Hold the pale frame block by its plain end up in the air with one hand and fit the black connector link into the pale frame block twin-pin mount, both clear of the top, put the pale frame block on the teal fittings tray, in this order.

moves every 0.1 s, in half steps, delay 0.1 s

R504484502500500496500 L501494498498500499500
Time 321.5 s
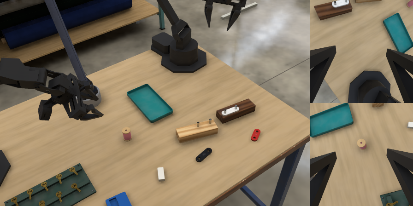C542 R445666423548583529535512407066 L548647503477582448403476505067

R508482502499496493500
R518478505495490488500
R530480507488478485500
R546484510479466480500
R558492514468452475500
R566496516461440471500
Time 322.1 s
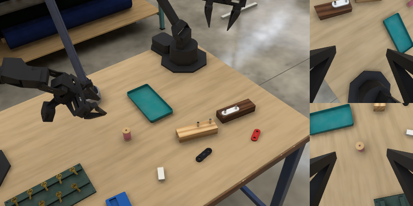C542 R449665424549582529548502412066 L548647503477582448403476505067

R573498515456434468500
R579498513454432467500
R581498512452432466500
R581498512451432468500
R580500511451432468500
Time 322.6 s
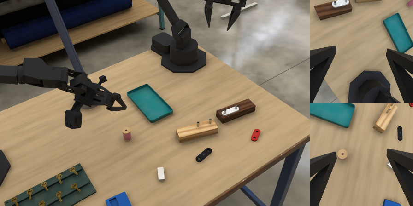C542 R461668426551582527578469445066 L548647503477582448403476505067

R579500513451432468500
R579502516450432466500
R579502518450432466500
R578502519449432467500
R577504521448432466500
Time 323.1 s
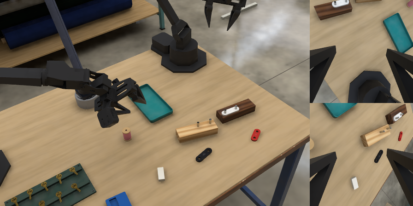C542 R476672428555580524582443503066 L548647503477582448403476505067

R578504519448434466500
R577502517448434466500
R579502513448436466500
R580504511448436466500
R577506512445436467500
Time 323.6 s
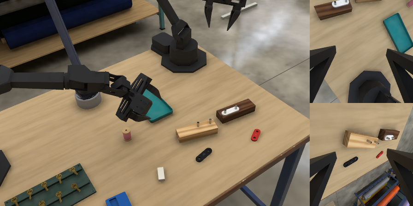C542 R490678431559578522554442562066 L548647503477582448403476505067

R573506515445436467500
R570508518443436466500
R571512516443438466500
R570518513447442468500
R567524510451448473500
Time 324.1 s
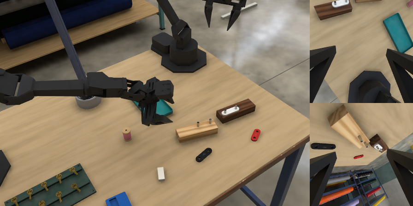C542 R505685433564574520501474596066 L548647503477582448403476505067

R560526510461458476500
R553524511472470481500
R544514511483482485500
R533502510
hold
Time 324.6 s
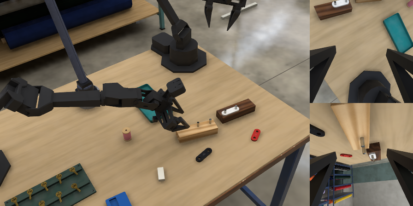C542 R514695434567572519475497597066 L548647503477582448403476505067

hold
R509474505
hold
hold
R506482501498498495500
R505496496498498499500
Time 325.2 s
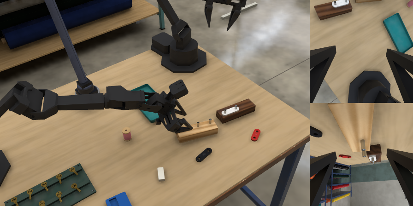C542 R515697434567572519474499597066 L548647503477582448403476505067

R504514493496498500500
R504528488495498502500
R504532488496498500500
R505534491496498498500
R505528494
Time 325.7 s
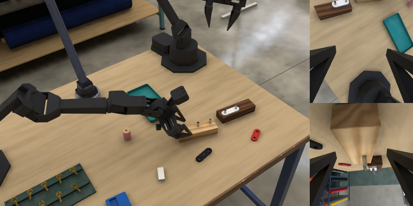C542 R515704434565574518472501596066 L548647503477582448403476505067

R505522496499500497460
R504510497501500498460
R504500497502500496460
R504494497502502496460
R506490496502502496460
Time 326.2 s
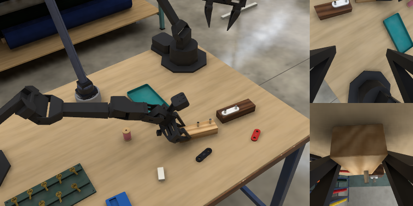C542 R515710434564574518471502596045 L548647503477582448403476505067

R504490497501502498490
R504490497501502498490
R504490497501502498490
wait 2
R504452497501502494500 L498492486497502496480
R503416499501502489500 L495494470498506495500
R493390501 L490500441499512493500
R483364507502504487500 L487508415503520490500
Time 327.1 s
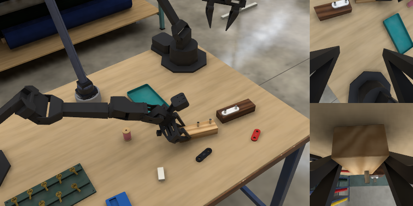C542 R514710433564574517472502596045 L547647502477582448403476505052

R467342512501508485500 L482520390505526487500
R450338519502514483500 L475528373505530485500
R427352524501518485500 L474532366505532485500
R412370522501520485500 L475532364505534485500
R400392521498520486500 L474534366505534485500
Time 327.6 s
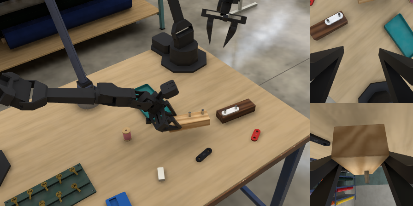C542 R506695434566574512481501598045 L542653482474586457404481521047

R397410517497520487500 L472538366504534484500
R403424513497516487500 L472544366502532483500
R413436512497512489500 L473550365502532483500
R431444507497508489500 L475556364502534483500
R445448506498506490500 L474562366502534483500
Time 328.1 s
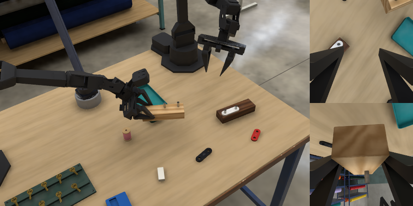C542 R483687437568573500497502600045 L536665453473591470411489545047

R464450504 L473566367500534482500
R479450505 L473570372498534481500
R491452504501500489500 L472576378497534483500
L474582388497532483500
L478584401497526485500
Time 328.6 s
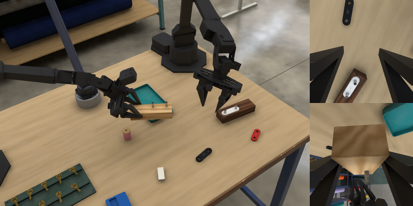C542 R477687437568573498500504600045 L531681431477595478422495563047

L484578418497522489500
L489566434496516491500
L495550448
L499530462
L499512470
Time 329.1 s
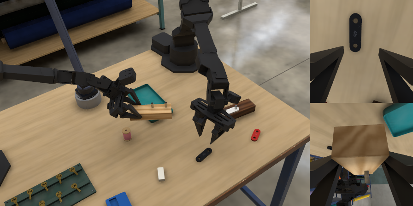C542 R477687437568573497500504600045 L527699417480597483432499574047

hold
L499488484
hold
hold
L502494487492498503500
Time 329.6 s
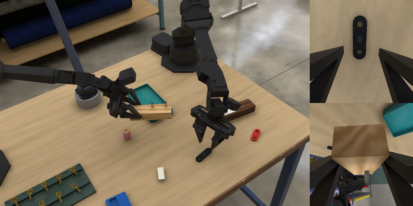C542 R477687437568573497500504600045 L527703415481597483432500574047

L505508487493494505500
L505522489492492507500
L508534493494492508490
L505528494
L503520495
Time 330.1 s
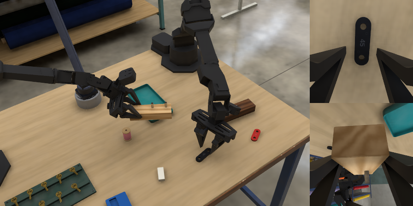C542 R477687437568573497500504600045 L528707413478595479430500571037

hold
hold
hold
hold
L501496498497498501464
L502500496
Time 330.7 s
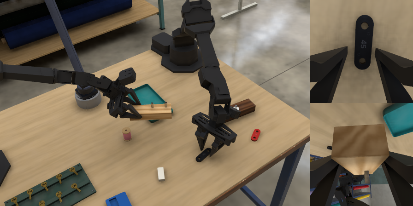C542 R477687437568573497500504600045 L528710413478595479430499571037

hold
hold
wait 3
L504462493494500499500
L505428491489502499500
L498398495487506498500
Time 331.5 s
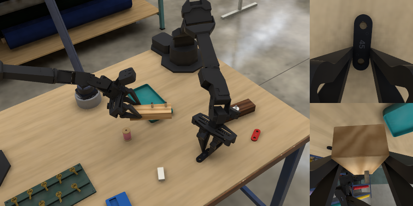C542 R477687437568573497500504600045 L528711413477595478429499571022

L493366496486512497500
L486344506486522497500
L477336519487532495500
L466340536488542496500
L458346551490548497500
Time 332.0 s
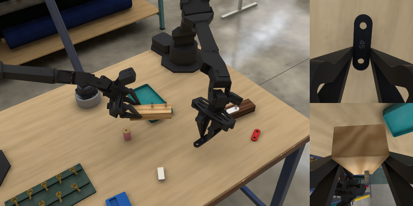C542 R477687437568573497500504600045 L526693417475595480439500579022

L449360564490552497500
L441372576489552499500
L430390583491552500500
L425410590494550499500
L422426586494546499500
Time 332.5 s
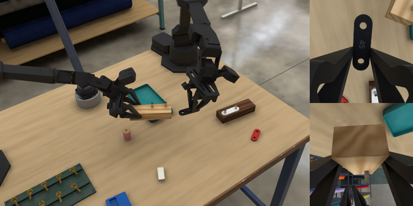C542 R477687437568573497500504600045 L516673430470595488472503596022

L423440580494542499500
L433456565494534499500
L445470551493524501500
L463478533
L477480518493506501500
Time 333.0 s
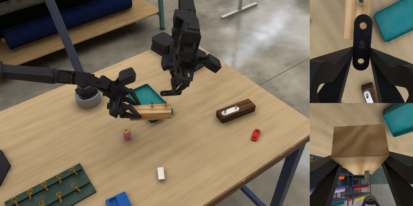C542 R476687437568573497500504600045 L502668444469595496497503600022

L487478507
hold
hold
hold
L488488494496500500500
L476500485499500502500
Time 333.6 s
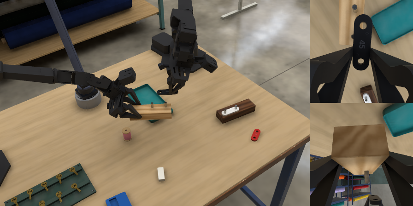C542 R476687437568573497500504600045 L500668445469595496498503600022

L466508478501498503500
L459512475
L463508476498498504500
L467506481
L478506486496500503500
